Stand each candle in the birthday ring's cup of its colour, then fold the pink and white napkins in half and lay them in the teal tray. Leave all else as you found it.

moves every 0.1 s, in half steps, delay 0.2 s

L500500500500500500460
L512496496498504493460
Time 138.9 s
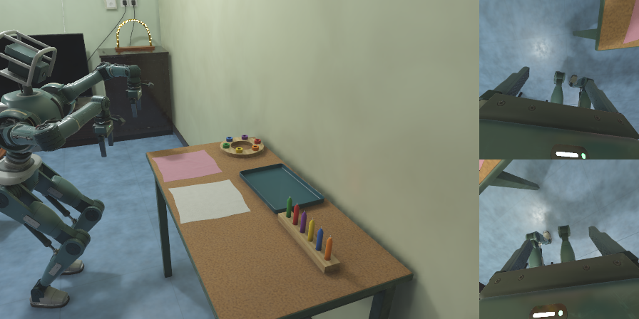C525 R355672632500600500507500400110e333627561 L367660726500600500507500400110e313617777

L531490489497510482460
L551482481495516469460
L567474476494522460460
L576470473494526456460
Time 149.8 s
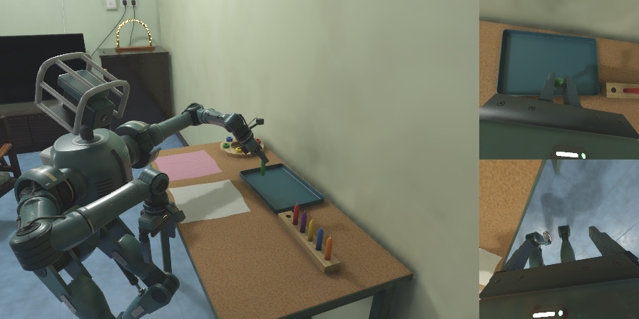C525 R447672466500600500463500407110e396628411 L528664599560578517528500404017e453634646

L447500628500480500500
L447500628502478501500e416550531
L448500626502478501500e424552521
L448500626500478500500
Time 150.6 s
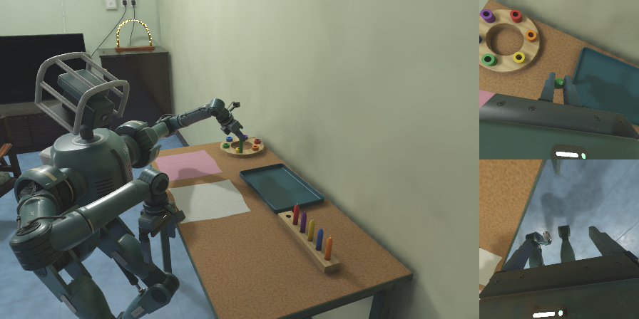C525 R447672466500600500463500407110e396627411 L504664654551579534556500417017e417654661

L448500626500478500500e459520497
L449502622502482501500e463516496
L452506613502484501500
L464510583500490500500
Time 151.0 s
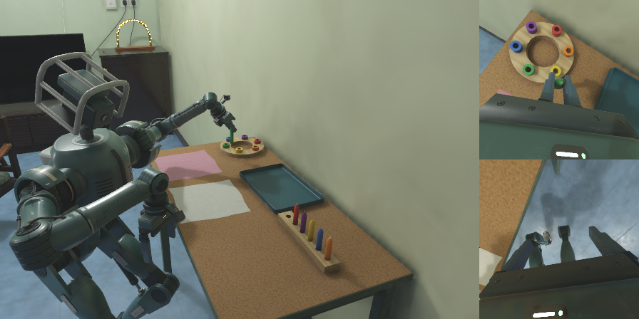C525 R447672466500600500463500407110e396627411 L493665681545579542568500427017e406660661

L479514552
L492508523
L497504509
hold
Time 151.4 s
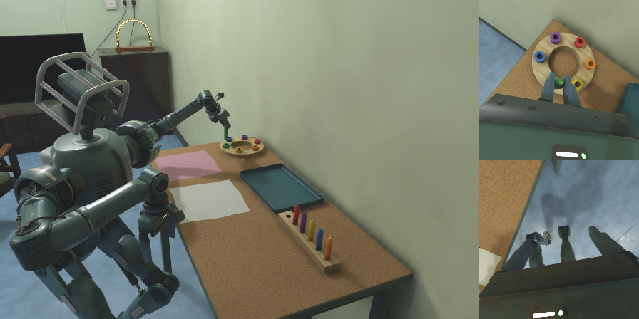C525 R447672466500600500463500407110e396627411 L486667697542579544572500430017e400662660

L500500500500498500500
hold
L501500498
hold
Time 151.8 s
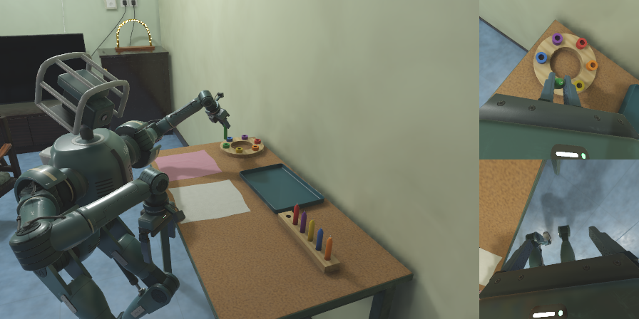C525 R447672466500600500463500407110e396627411 L485667698542579545573500431017e400662660

hold
L502510507
L503518516
L503524516
L503522511
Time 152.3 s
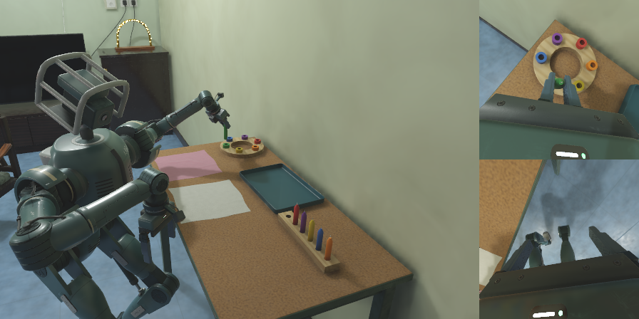C525 R447672466500600500463500407110e396627411 L486668698542579545572500431017e400662660

L502520507
L501520503
L500518500e495512496
L500518500e495512496
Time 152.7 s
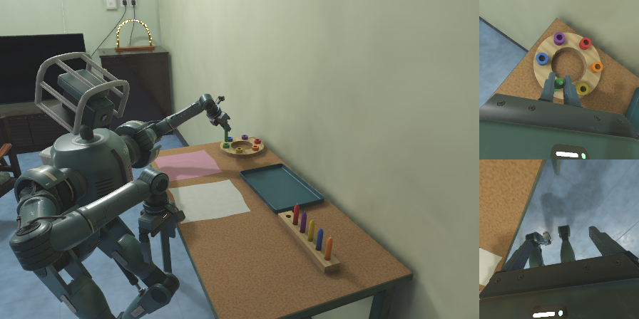C525 R447672466500600500463500407110e396627411 L486673701542579545572500431017e399663660

L500518500e495510496
L500518500
L500518500
L500516500
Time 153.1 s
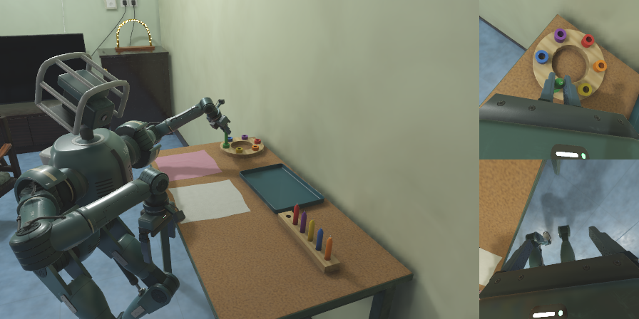C525 R447672466500600500463500407110e396627411 L486677701542579545573500431017e398665659

L500510500
hold
hold
L500500500500500500521
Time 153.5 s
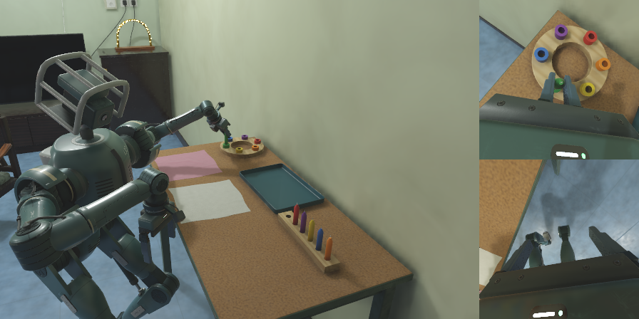C525 R447672466500600500463500407110e396627411 L486680701542579545572500431017e397666659

hold
hold
hold
hold
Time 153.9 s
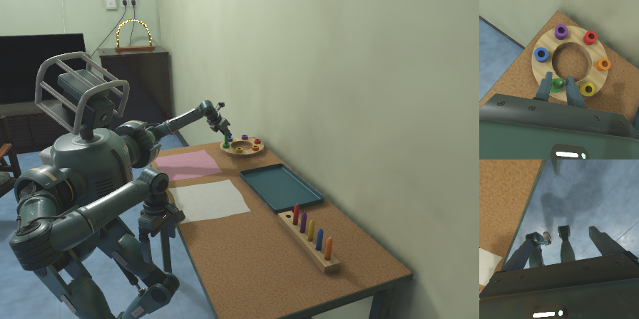C525 R447672466500600500463500407110e396627411 L486680701542579545572500431036e397666659

hold
hold
hold
L500480500
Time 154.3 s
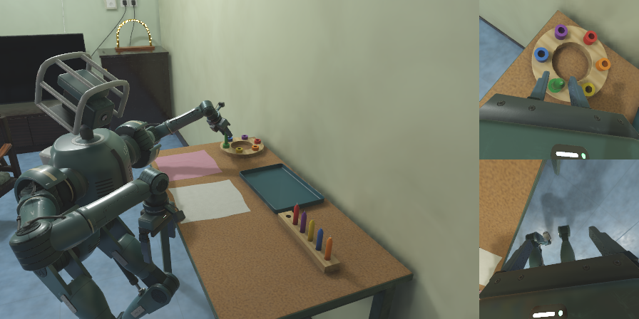C525 R447672466500600500463500407110e396627411 L486680701542579545572500431038e397666659

L501456496
L504434487500502500500
L511426472500504500500
L523448436500510500500e528488505
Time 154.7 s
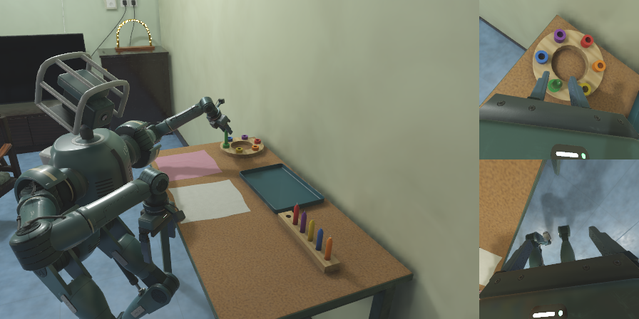C525 R447672466500600500463500407110e396627411 L486674701542579544572500431038e398664659

L536476404500514500500e527496502
L544496386500516500500e527492502
L545502378500518500500e528488503
L546504374500518500500e535484503
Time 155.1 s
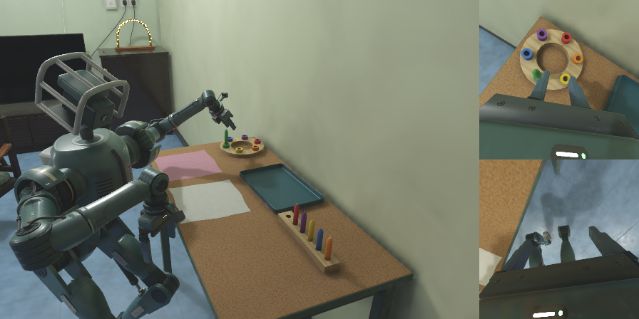C525 R447672466500600499463500407110e396628411 L494664682547579540565500424038e405661661

L546506372500518500500e548478501
L546506374500518500500
L546504374500520500500
L548504375497520501500
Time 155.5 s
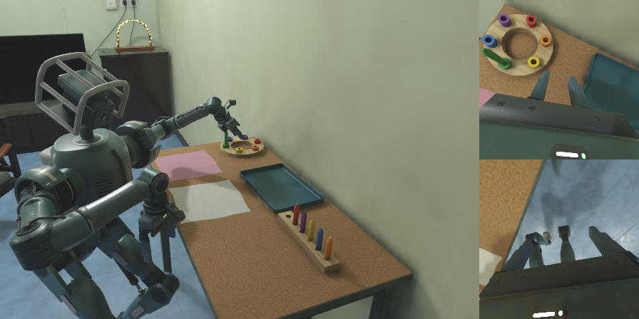C525 R447672466500600499463500407110e396627411 L503665658551578535556500417038e411658661

L548504375497518501500
L546504374500518500500
L545504371500518500500
L546504374498518499500
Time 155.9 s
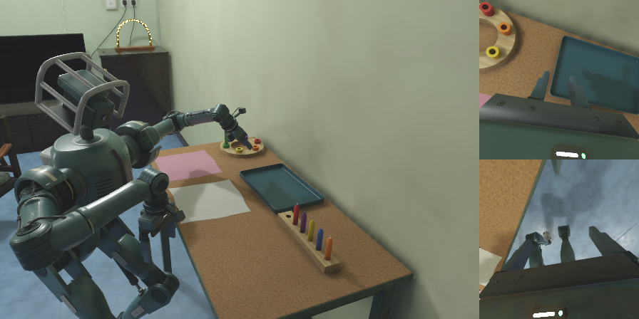C525 R447672466500600499463500407110e396628411 L514666627556579527543501410038e430646659

L546504374498518499500
L546504374500520500500e583452445
L546504372500520500500e580448438
L546500374498518499500
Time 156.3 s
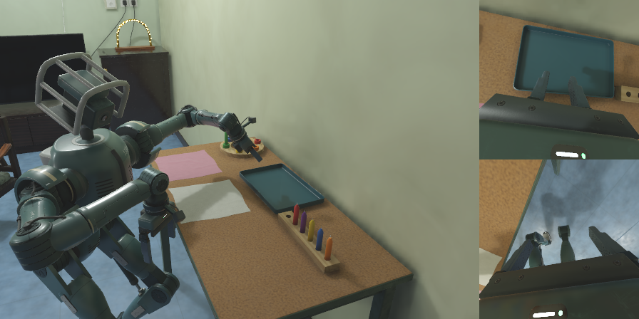C525 R447672466500600499463500407110e396628411 L523667603558579520532500405038e445638652

L543502375498518499500
L544504373500518500500
L544504373500518500500
L544502373498520499500
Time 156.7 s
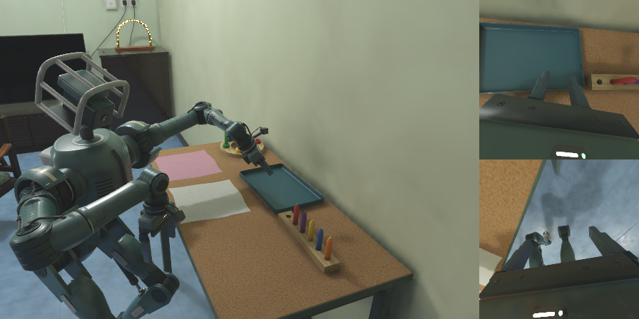C525 R447672466500600499463500407110e396628411 L533667575560579512519501402038e462628636

L546502374498520499500e545484403
L545502378498518499500
L540502385500516500500
L531500413501514498500
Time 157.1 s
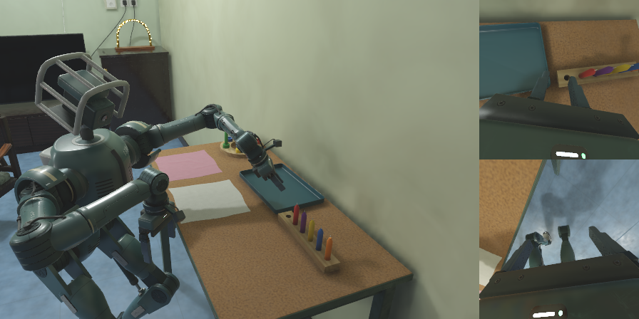C525 R447672466500600499463500407110e396628411 L543668548561579504505500400038e475625615

L523500444499510497500
L513498475
hold
hold
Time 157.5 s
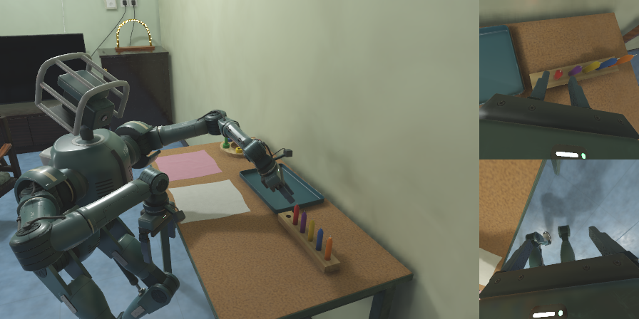C525 R447672466500600499463500407110e396628411 L550668531562579498497500400038e480625598

hold
hold
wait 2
L508516501
L516536501
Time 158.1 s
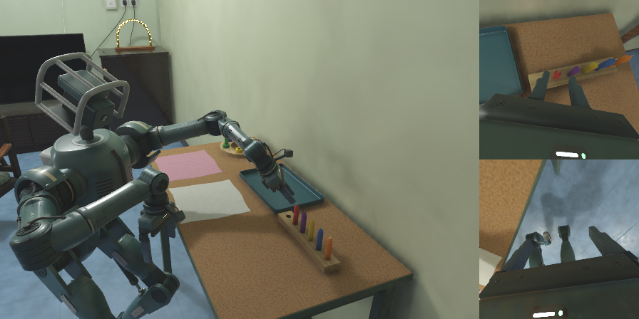C525 R447672466500600500463500407110e396628411 L550668531562579498497500400038e480625597

L525558502e505520491
L529568501500500500492
L525562500
L518546497
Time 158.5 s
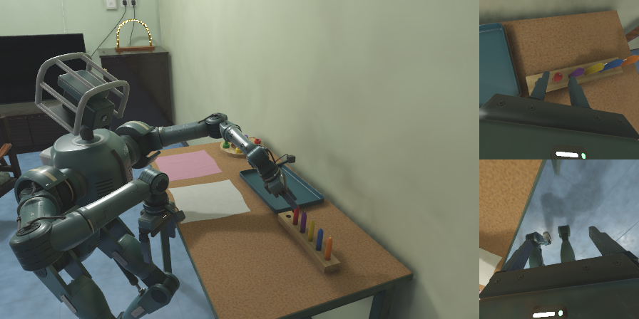C525 R447672466500600500463500407110e396628411 L553675531562579498497500400038e481628596

L509524499
hold
hold
L500498500500500500482
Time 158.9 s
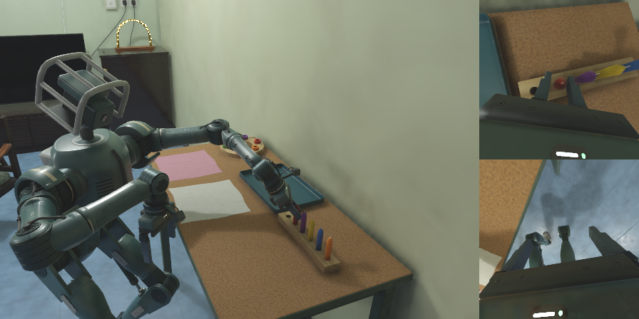C525 R447672466500600500463500407110e396628411 L557686531562579498497500400030e482633594

hold
hold
hold
hold
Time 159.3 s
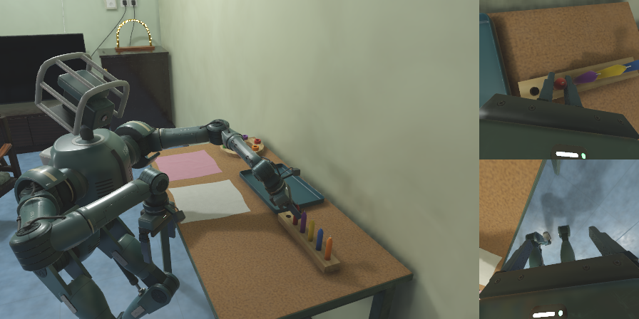C525 R447672466500600500463500407110e396628411 L557686531562579498497500400018e482633594

hold
L500480500
L499454502
L498422514
L496408532500496500500e490456524
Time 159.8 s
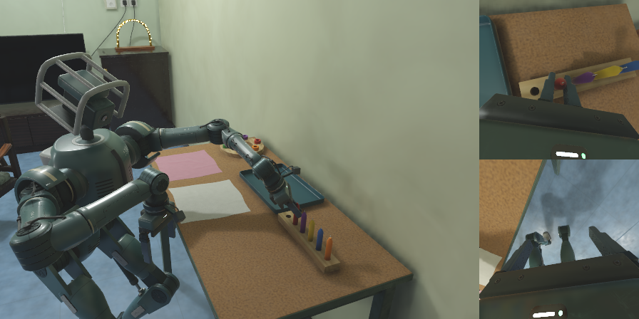C525 R447672466500600500463500407110e396628411 L557681531562579498497500400017e482631594

L490426568500490500500e485464552
L485458604502486501500e478480579
L481482627500482500500e471492596
L479494634500480500500
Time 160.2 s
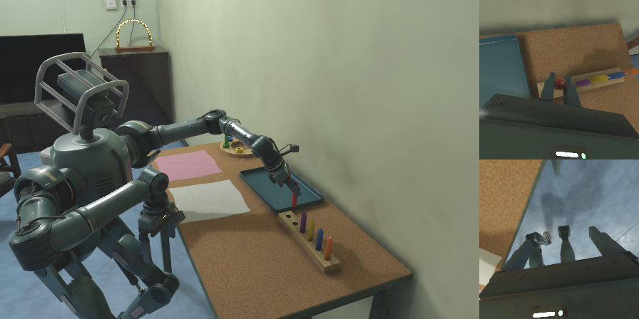C525 R446672466500600500463500407110e396627411 L555666542562578501502500400017e480625600

L480500637500482500500
L480500637501482503500
L479500634502480501500
L479500634500480500500e445516579
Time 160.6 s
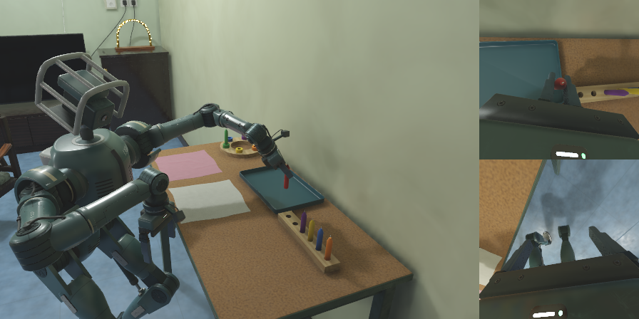C525 R447672466500600500463500407110e396628411 L550665575561579510517500401017e469627627

L480500637500482500500e443518572
L479498634502482501500e443524563
L478498636502480501500e441528558
L478498636500480500500
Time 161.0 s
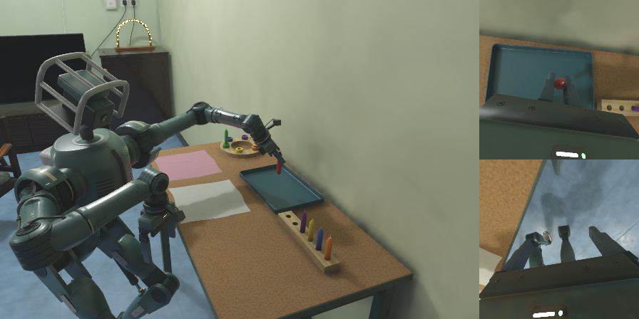C525 R447672466500600500463500407110e396628411 L545665600559579518529500404017e460630639

L478500638500480500500
L478498636500482500500
L479498634500482500500
L479498634502480501500
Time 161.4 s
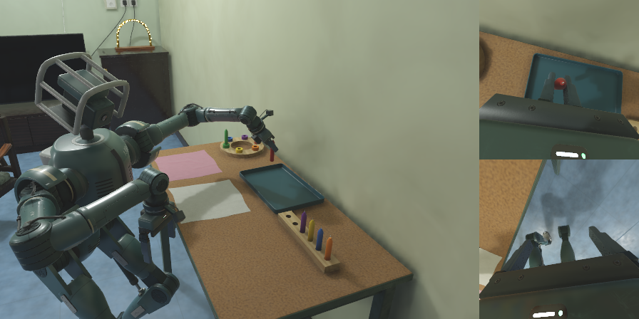C525 R447672466500600500463500407110e396628411 L539665634555579527543500410017e444638653

L479498634502480501500
L478498636501480498500
L476500635501482498500
L477500634500482500500
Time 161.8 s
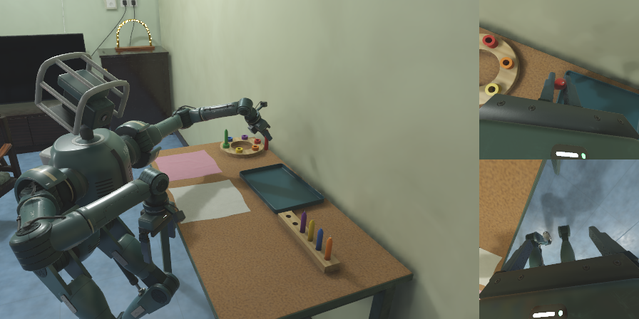C525 R447672466500600500463500407110e396628411 L535665659551579534555500416017e438642656

L477498634502482501500
L479498634502482501500
L478502632501482498500
L481508622501484498500
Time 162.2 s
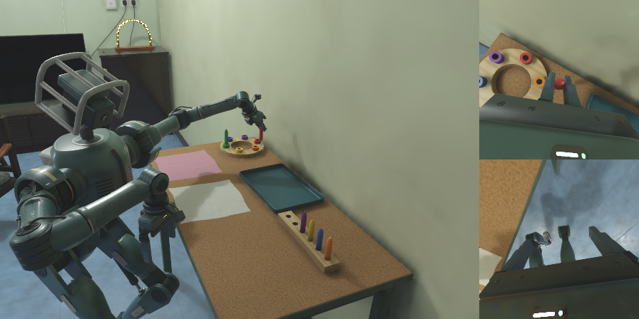C525 R447672466500600500463500407110e396628411 L529665689546579540565500424017e433643658

L487512590
L493512553502496501500
L498506525
L501502511
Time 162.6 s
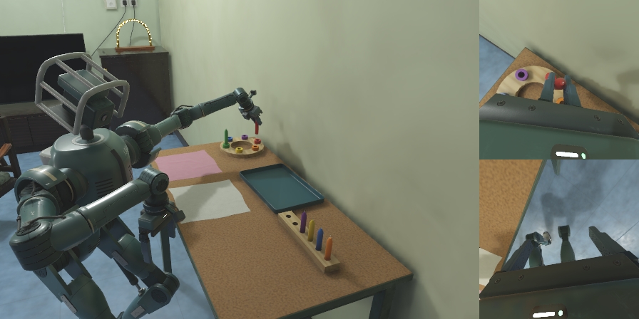C525 R447672466500600500463500407110e396627411 L525667712543579544572500430017e435642657

hold
L501500498
hold
hold
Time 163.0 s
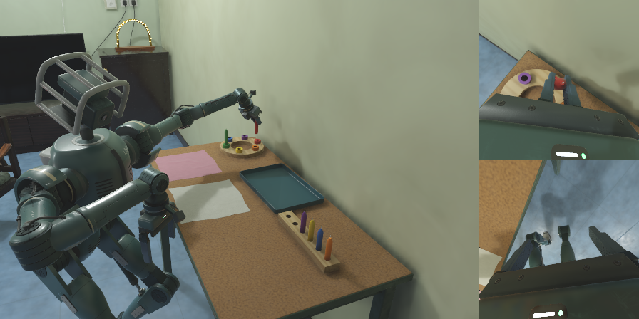C525 R447672466500600500463500407110e396627411 L525668714542579545572500431017e437641656

hold
L506514508
L511528516
L512532515
L509530511
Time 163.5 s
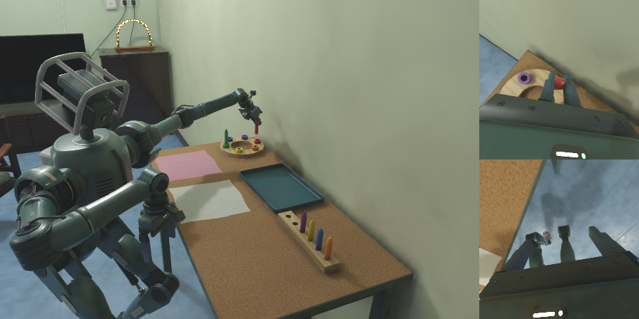C525 R446672466500600500463500407110e396627411 L525669715542579545572500431017e437641656

L504526506
L501522503
L500518500
L500518500
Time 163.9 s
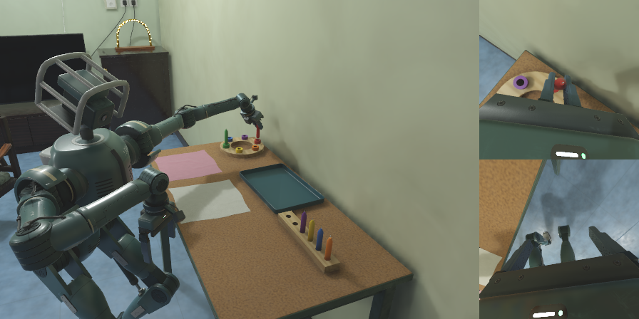C525 R447672466500600500463500407110e396627411 L527675717542579545572501431017e440641655

L500520500
L500520500
L501518498
L501516498
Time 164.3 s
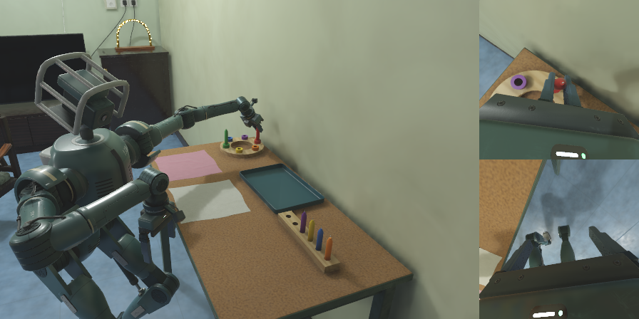C525 R447672466500600500463500407110e396627411 L527680718542579545572501431017e439642655

hold
L501502498498500499500
hold
hold
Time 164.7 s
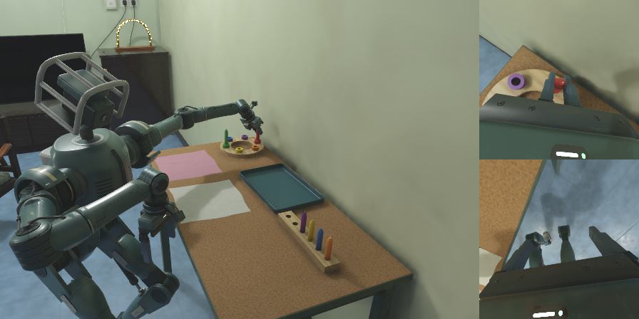C525 R446672466500600500463500407110e396627411 L527682718543578545572501431017e439642655

L501502498500500500521
hold
hold
hold
hold
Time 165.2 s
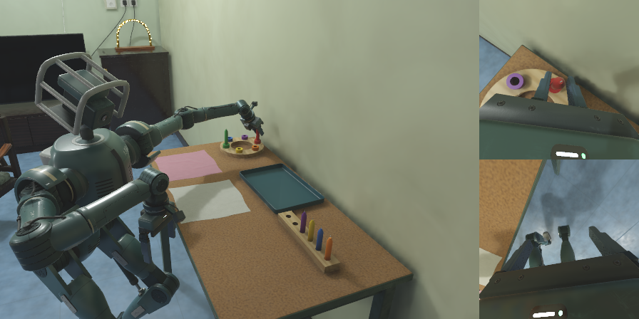C525 R447672466500600500463500407110e396628411 L527683717543578545572501431035e439642656

hold
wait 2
L500482500
L500458500
L502430494
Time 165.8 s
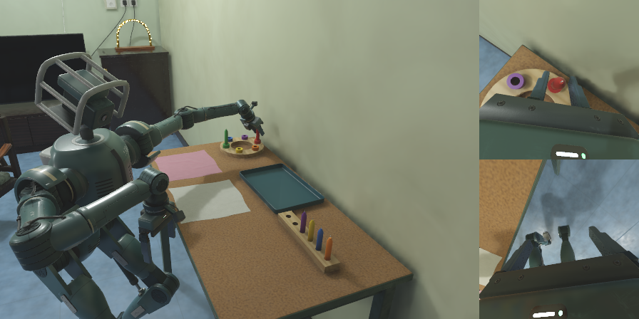C525 R447672466500600500463500407110e396627411 L527682717543578545572500431038e439642656

L503414484500502500500
L507432454500506500500
L509462421500510500500
L514488395500512500500
